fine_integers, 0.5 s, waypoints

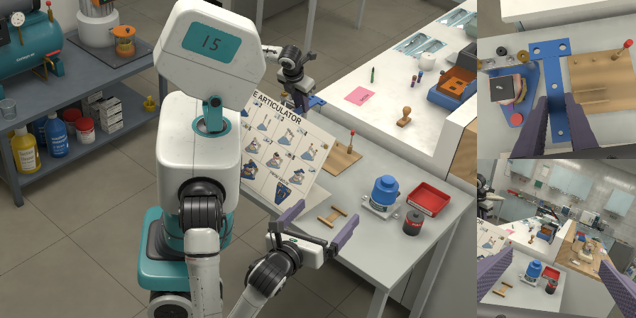R 340 -254 1247, 59 80 -7, 79 -56 23, 128. L 387 502 1019, 29 28 -92, 71 -71 1, 25. Base. Camera 67 -1227 2218, 5 77 -64, 100 -2 5
34045,-25370,124702,-16728,-11060,-17533,12800,38682,50199,101874,-27145,-11268,-5662,2492,0,0,0

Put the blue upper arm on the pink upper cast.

34046,-25364,124677,-16739,-11056,-17538,12800,32777,58595,99514,-26991,-11328,-5778,24,-30,1,-2
